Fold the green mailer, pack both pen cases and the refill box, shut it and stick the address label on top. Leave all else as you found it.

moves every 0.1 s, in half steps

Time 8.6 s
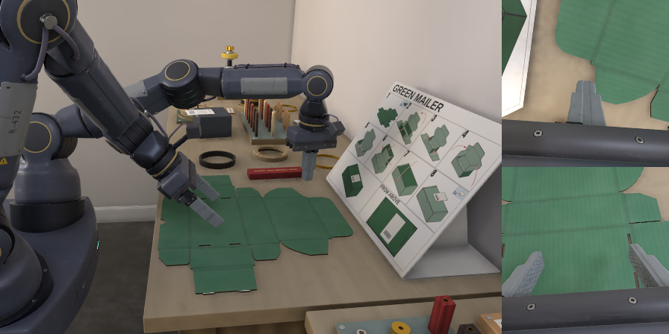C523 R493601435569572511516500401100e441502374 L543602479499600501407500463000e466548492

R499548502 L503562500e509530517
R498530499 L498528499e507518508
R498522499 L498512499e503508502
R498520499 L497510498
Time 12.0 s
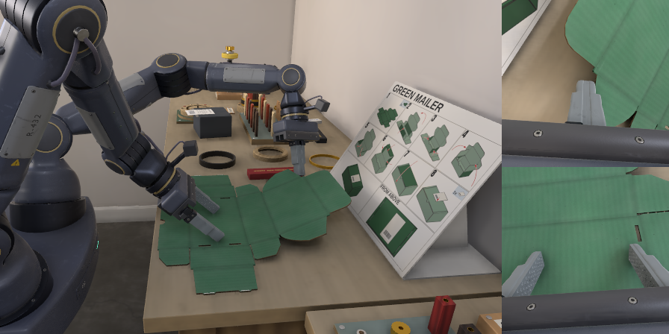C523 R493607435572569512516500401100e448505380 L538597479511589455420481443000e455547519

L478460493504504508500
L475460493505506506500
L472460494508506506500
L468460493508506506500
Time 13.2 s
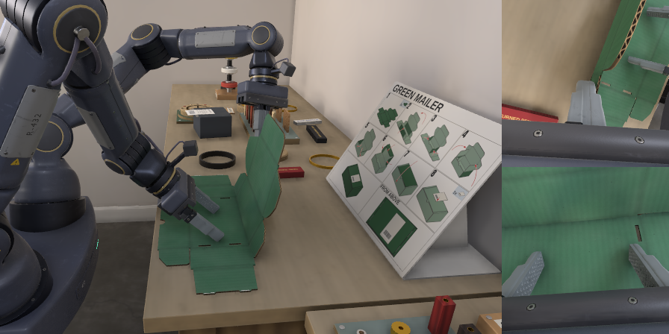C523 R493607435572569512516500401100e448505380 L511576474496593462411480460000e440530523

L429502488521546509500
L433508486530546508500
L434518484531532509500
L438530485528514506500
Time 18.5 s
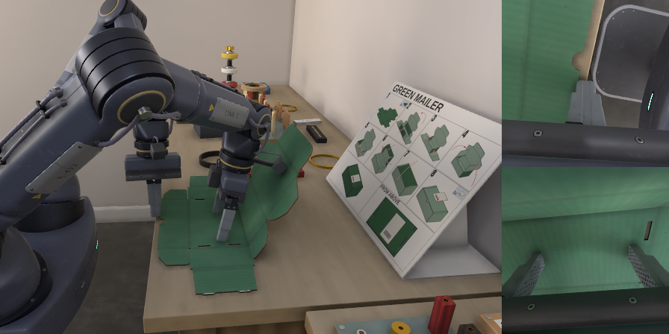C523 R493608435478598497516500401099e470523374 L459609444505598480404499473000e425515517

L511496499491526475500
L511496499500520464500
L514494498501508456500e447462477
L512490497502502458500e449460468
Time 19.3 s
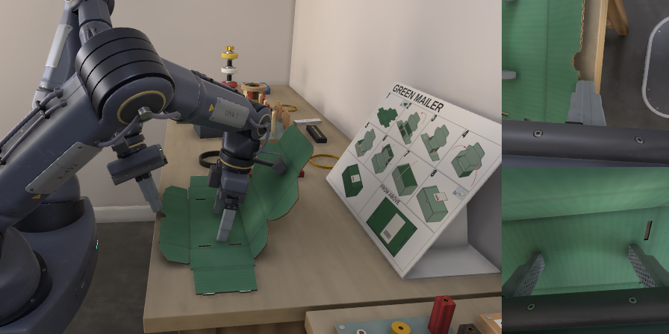C523 R493608435479598497516500401099e470523374 L460606444542588477409540486000e408505512

L526474499
L533472500
L539474502501500496500
L543478503502498497500
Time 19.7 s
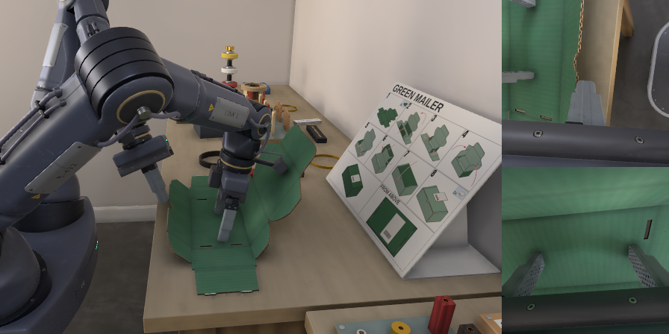C523 R494608435479598497515500401099e470523374 L465600445544587477410541486000e406504512

L542484507506494499500
L542490507
L540496508
L540502508
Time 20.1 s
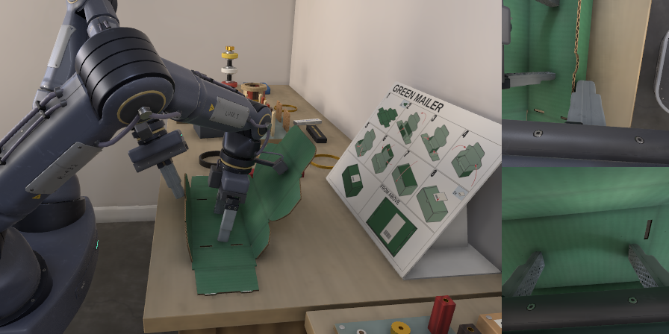C523 R494608435479598497515500401099e470522374 L473598446544588480410542485000e411506513

L537510508
L532514507
L526516505
L518514503
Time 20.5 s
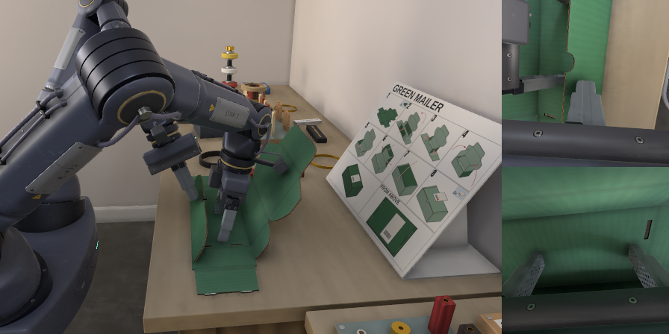C523 R494608435479598497515500401099e470522374 L480600447544587480411542485000e417509514

L509510502
L494500501
L481488498
L470486497
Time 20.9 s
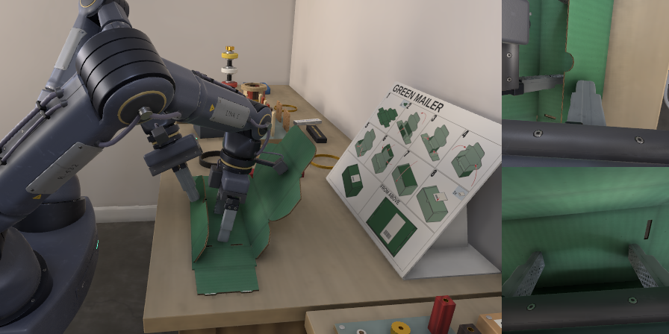C523 R494608435479598497515500401099e470522374 L479600447544587480411542485000e416508514

L465486496
L461492495
L461496495501500498538
L461496495502500497500
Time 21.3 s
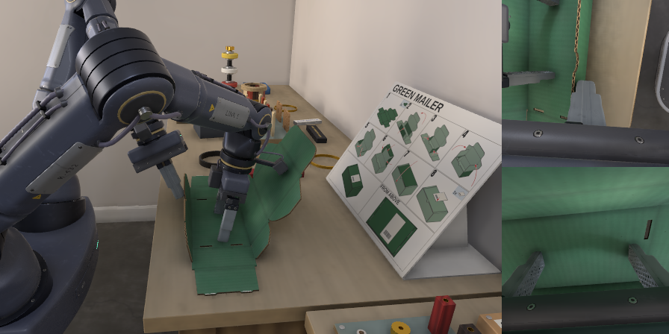C523 R494608435479598497515500401099e470522374 L471598446545587480411542485000e409505512

L463490499501500496500
L474480518502500491500
L490474535503500487500
L496482528503500490500
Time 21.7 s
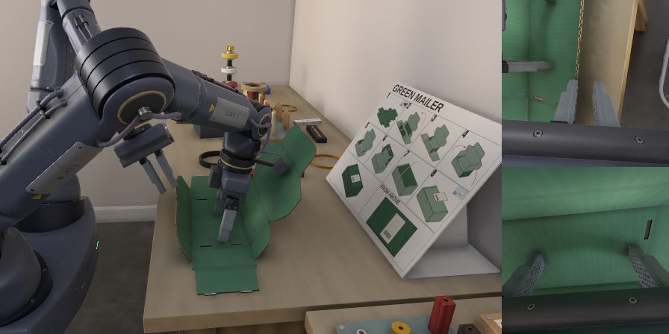C523 R494608435479598497515500401099e470522374 L466595448549585482413547485017e393501508

L501496508
L514520495
L526540492
L527544491e596528526
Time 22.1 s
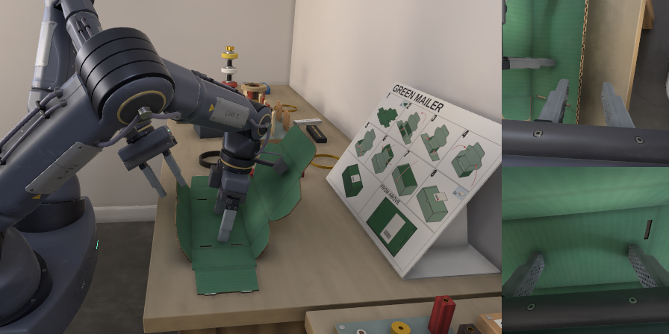C523 R494608435479598497515500401099e470522374 L469598450552584482414550486038e401503510

L523538490500500500462
L512522494
hold
hold
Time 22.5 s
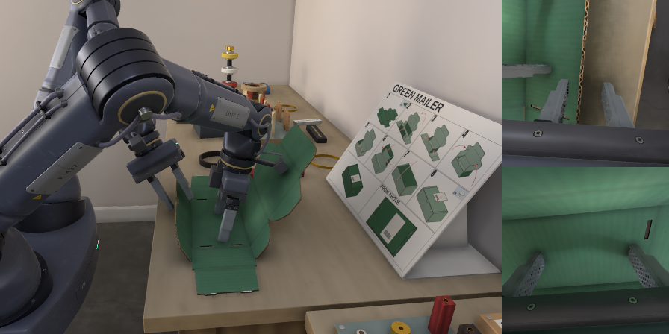C523 R494608435479598497515500401099e470523374 L472604448552584482414550486038e412506513

hold
L500500500
hold
L494504498
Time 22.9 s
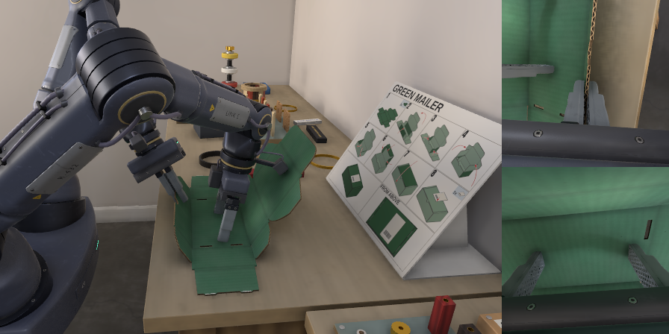C523 R494608435479598497515500401099e470522374 L473603449553583482415551486003e412506513

R492518497 L494504498499500504500
R494502495497500500500 L497504500497500520500
R495480491498496499506e495494491 L502502501494498538500
R502452484505476494500 L504502501493498545500
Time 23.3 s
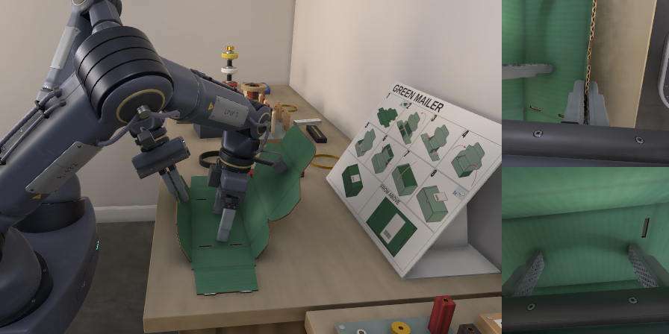C523 R493607434479598496516499401100e469522373 L473603449541589481409539485003e413508515

R510430477509454489500 L504502501492500547500
R512438469510444487500 L504504501492500547500
R511454463510442490500 L506506499490500545500
R509472459508444493500 L504512498494500528500
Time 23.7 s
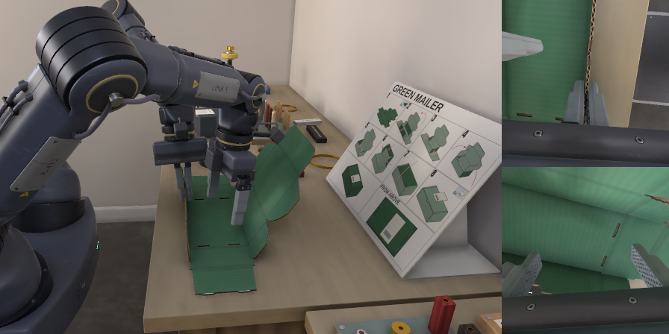C523 R496594428489599497553503415105e463517364 L475602449509597476401505484003e425518522

R507484458504442495500 L500516497497500510500
R506494456502442497500 L497518498
R508498453502440497500e492506461
R509500452504440498500
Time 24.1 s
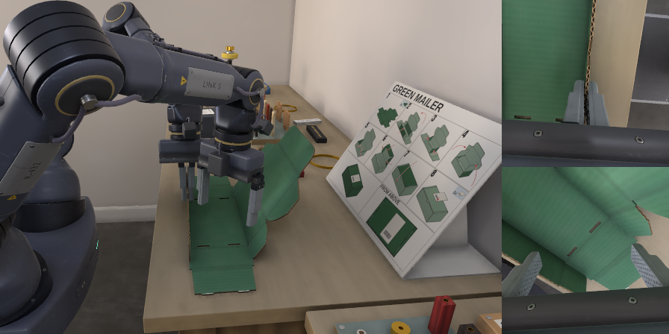C523 R497592419493600497581503442105e460516356 L475602449505597475401501483003e427519522

R508500453505442496500
R508500453504442495500
R510500455502442497500
R509502459502442497500
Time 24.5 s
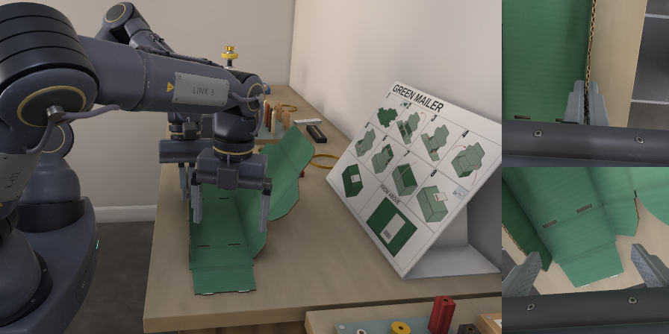C523 R500592408498600498599502489105e456516348 L475602449505596474401501483003e427519522

R512510464502444497500
R524540468502464497500e514524475
R538568474
R528552484500498500500
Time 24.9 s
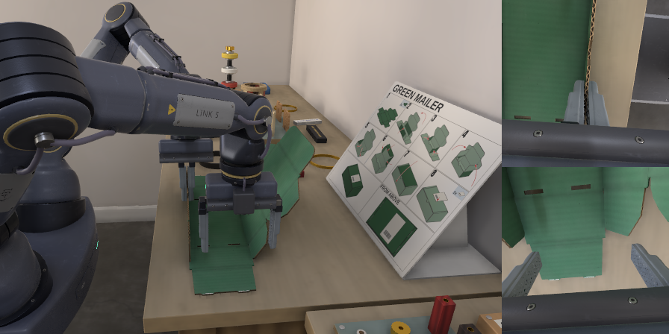C523 R505601401500600499599500516105e458521343 L475602449505596474401501483003e427519522

R509520495
hold
hold
hold
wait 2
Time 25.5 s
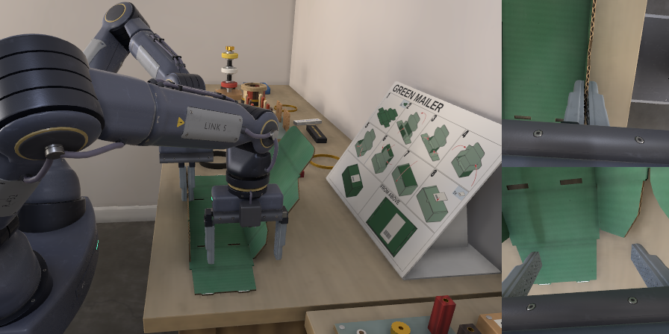C523 R507603400500600499599500517105e459522343 L475602449505596474401501483003e427519522

R498498499
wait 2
R495498526500500500483
R491498551502500501465
R484500538
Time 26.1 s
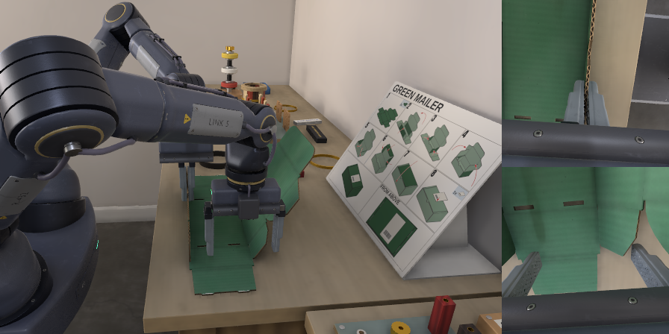C523 R506603407499600500599501517105e462522345 L475602449505596474401501483003e427519522

R477500513501500498460
R476498505501500498460
R474500508500500500460
R472504516499500502467
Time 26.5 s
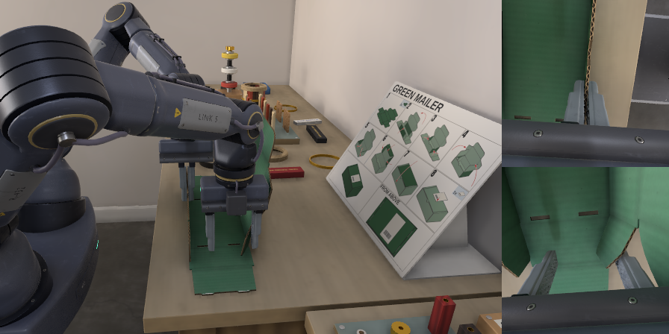C523 R501603409500600500599500516059e460521346 L475602449505596474401501483003e427519522

R473506522
R472506529
R474506538500500500506
R477506540
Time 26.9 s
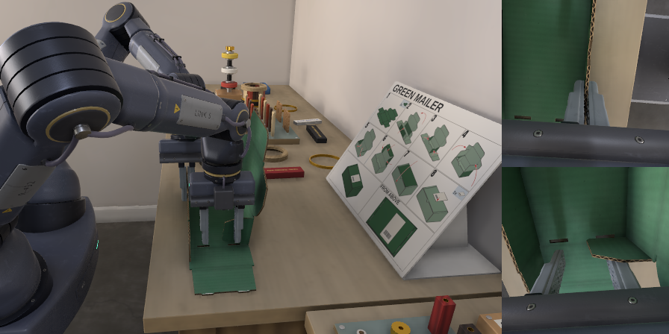C523 R495604416500600499599500516048e461520350 L475602449505596474401501483003e427519522

R482506539e520510520
R492506537
R502504534
R513502525
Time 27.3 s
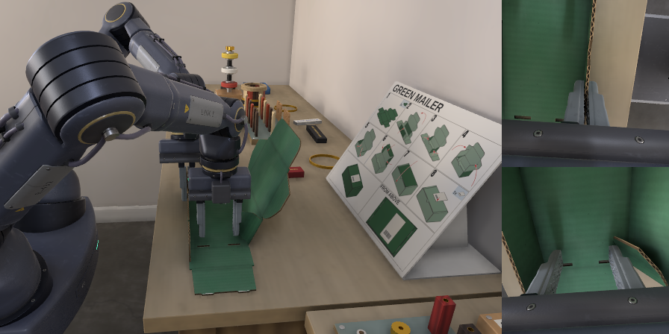C523 R494606423500600499599500516054e465522355 L475602449505596474401501483003e427519522

R521502519
R518500509
R509498502503500500460
R496488495501500498460
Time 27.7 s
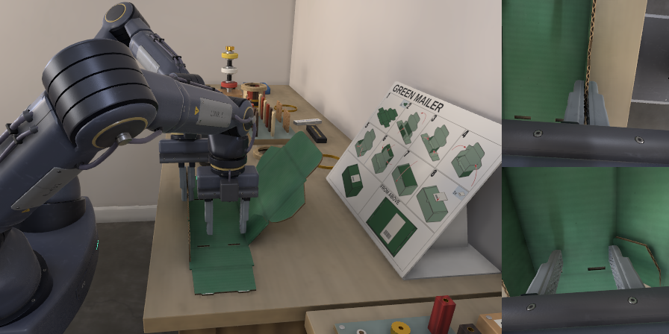C523 R497606425500600500599500516054e468524357 L475602449505596474401501483003e427519522

R485474491500500500460
R478444486
R474422475500500500460
R457434457500500500466
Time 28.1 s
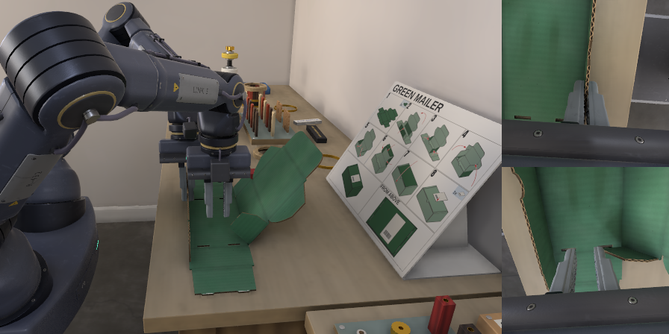C523 R492593421500600500599500516014e461518354 L475602449505596474401501483003e427519522

R441462439
R432488430e415464450
R433508433e414468457
R451544452e453486476
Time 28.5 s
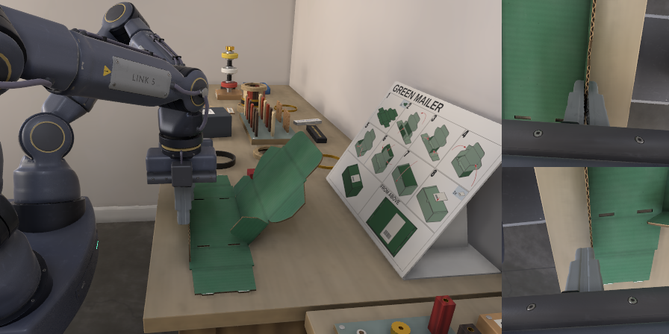C523 R478592407500600500599500516000e442509343 L475602449505596474401501483003e427519522

R478570476e503506490
R510552493e532518497
R538518504e542520502
R545502514e542520507
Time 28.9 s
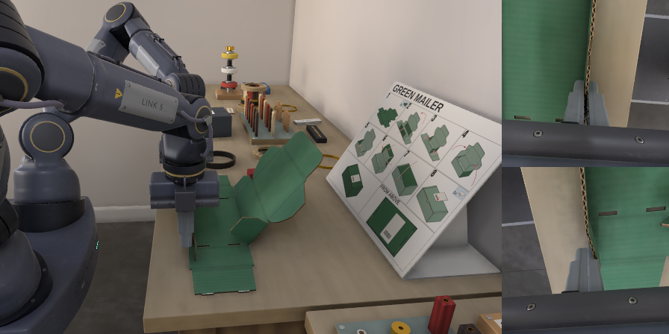C523 R481601406500600500599500516000e446512343 L475602449505596474401501483003e427519522

R540500520e540520513
R535500527e538520516
R530498533e537518521 L497518498
R521498539e535514524
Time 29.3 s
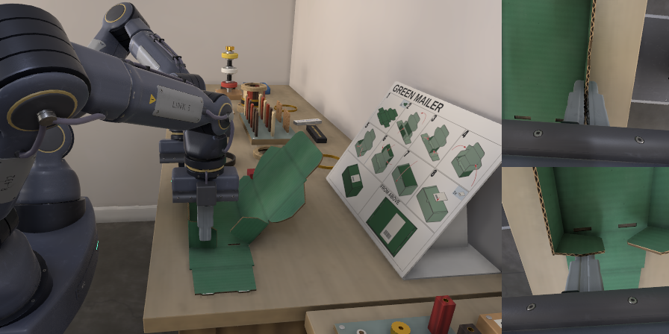C523 R489601412499600500599501516000e455516346 L475602449505596474401501483003e427519522

R508500542e531510526
R494500544e523508525
R485500539
R478498529
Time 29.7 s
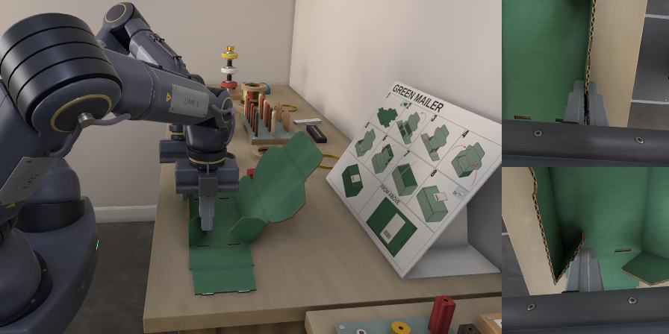C523 R488601421500600499599501516000e460518352 L475602449505596474401501483003e427519522

R473498519
R478500509
R486498502500500500524
R497484500
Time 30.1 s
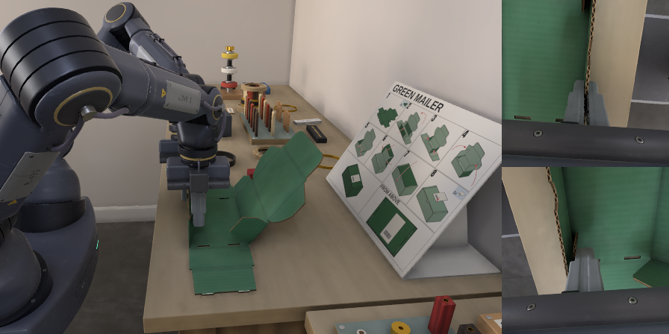C523 R484600423500600499599500516000e460517354 L475602449505596474401501483003e427519522

R503468502503500500500
R499454504507500500500
R487450507515500504500
R470468512531500506500
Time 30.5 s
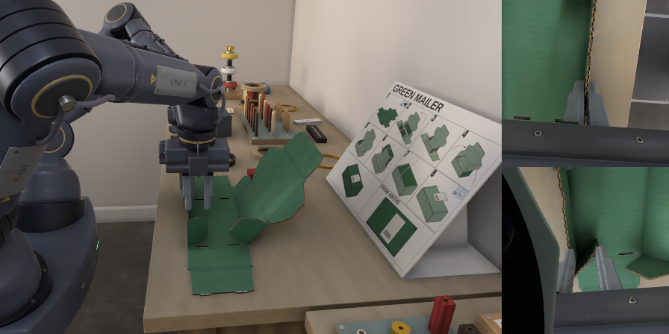C523 R483591425498600509599500516024e455515351 L475602449505597474401501484003e427519522

R465494516541500506500
R475526516529500505500
R489548517
R495554516e535522507
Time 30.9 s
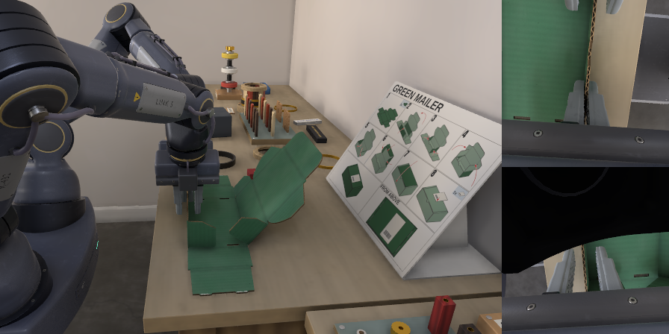C523 R478598429496597525599500516024e453515345 L475602449505596474401501484003e427520522

R496544512500500500476
R498526506
R499508502
R498500499
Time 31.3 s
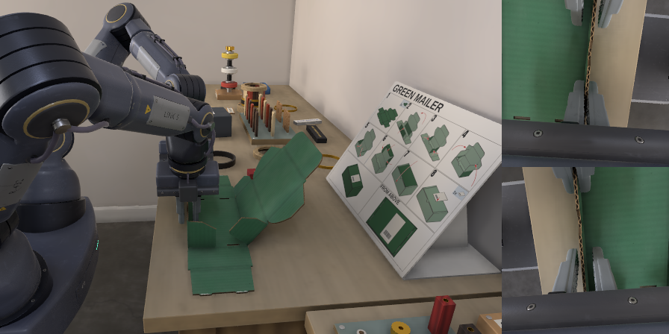C523 R478603430496597525599500516009e457518346 L475602449505596474401501484003e427520522

hold
hold
hold
R501504498 L498510499
R501508498 L498504499499500502517
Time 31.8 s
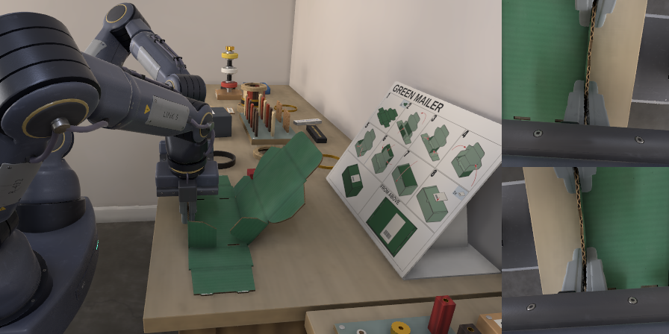C523 R478603430496597525599500516003e457518346 L475602449505596474401500484003e427520522

R501510498
L497502498500500500500
hold
L498500499
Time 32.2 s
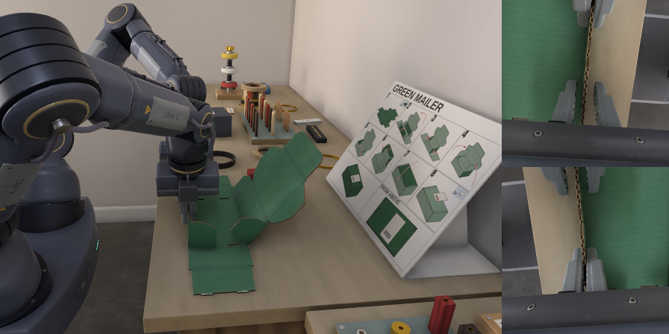C523 R478603430495597525599501516003e457518346 L475603449504597474401500484020e428520522

hold
L499494504500500500540
L498460519500500500540
L504430538503500500540e455482513
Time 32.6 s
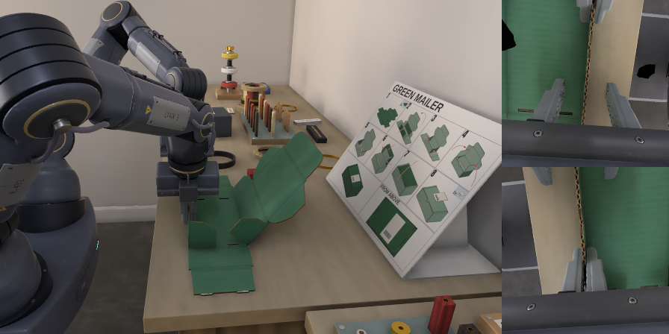C523 R478603430495597525599501516003e457518346 L475599451504596474401500484048e425518523

L515444562512500501540
L529474583520500503540
L537494589522500504540
L541502592524500505533
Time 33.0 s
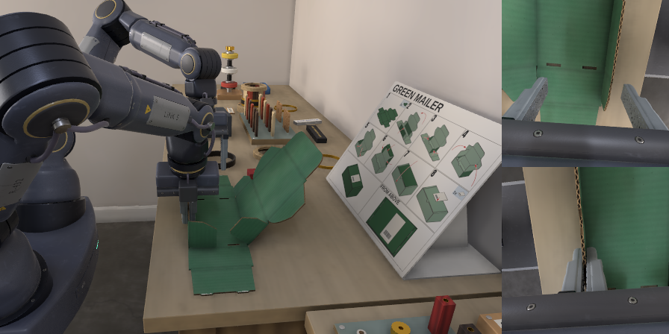C523 R478603430495597525599501516003e457518346 L482591470502599488401500484093e420517524

L543514591523500503500
L548526579519500502500
L547550557512500501500e541536512
L540568530e545544514
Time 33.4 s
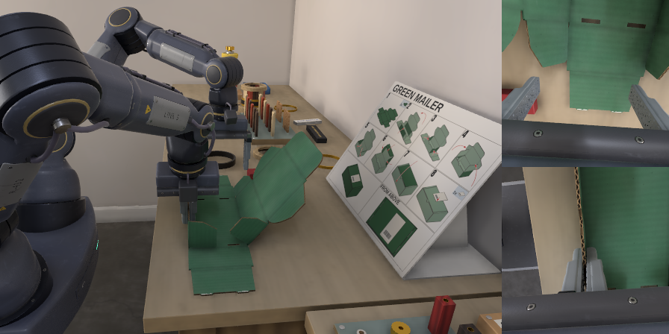C523 R478603430495597525599501516003e457518346 L492600485500600499401499484105e427522526

L522550514503500500500e528528509
hold
hold
hold
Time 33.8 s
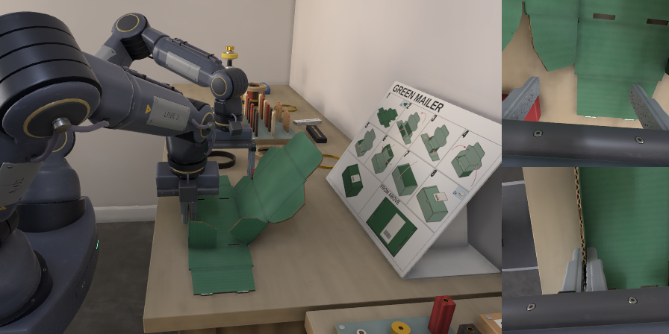C523 R478603430495597525599501516003e457518346 L494604486500600500401500484105e430526527

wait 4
L498498499
hold
hold
L504498472500500500483
L503498450500500500465
L490498460
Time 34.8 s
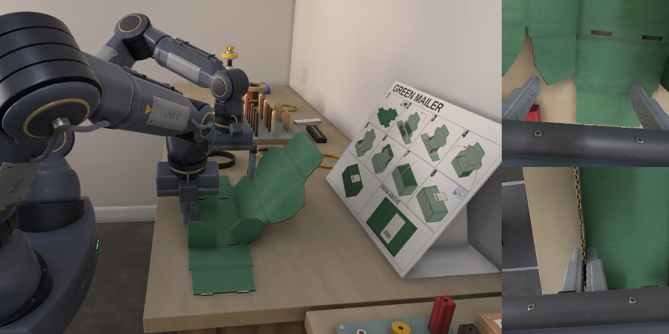C523 R478603430495597525599501516003e457518346 L495604481500600500401500484105e433526525

L476500479500500500460
L473498486498500499460
L473500482500500500460
L477502475
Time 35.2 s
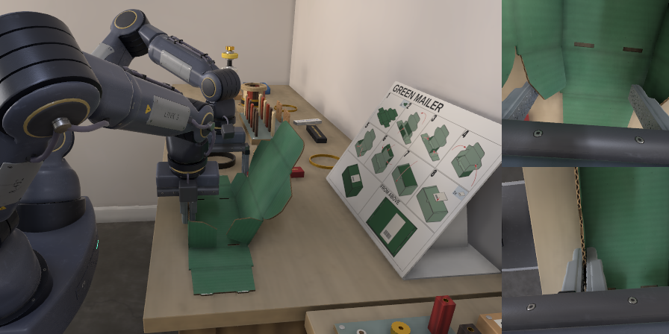C523 R478603430495597525599501516003e457518346 L490603477501600500402501483098e431523524

L480504467499502502460
L483504459499502502465
L487504455499502502485
L491506453e527510485
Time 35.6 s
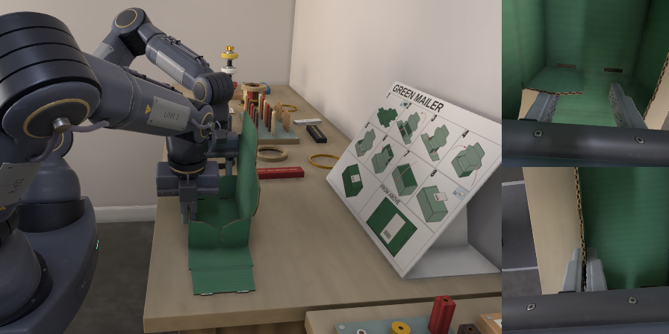C523 R478603430495597525599501516003e457518346 L487604469500600500401500483050e433522521

L497506455
L503504460
L512504469
L521504479
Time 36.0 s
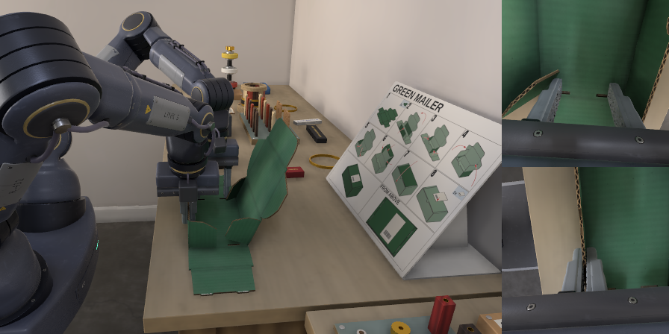C523 R478603430495597525599501516003e457518346 L487605461500600500401500484054e439524517

L526502489
L520500497
R498510499 L510498500501500498460
L494490501501500498460
